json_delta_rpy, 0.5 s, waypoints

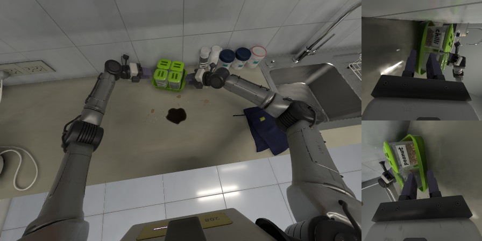R 652 -120 897, 51 66 -55, -19 -54 -82, 26. L 725 106 898, 23 -84 -50, -19 -54 82, 26. Base. Camera 216 -8 1432, 36 -5 -93, -14 -99 0

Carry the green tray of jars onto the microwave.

{"right": {"position": {"x": 17.1, "y": 13.9, "z": -14.6}, "rotation": {"roll": 0.0, "pitch": -0.1, "yaw": -0.1}}, "left": {"position": {"x": 10.3, "y": -23.1, "z": -13.5}, "rotation": {"roll": 0.1, "pitch": 0.0, "yaw": 0.1}}}
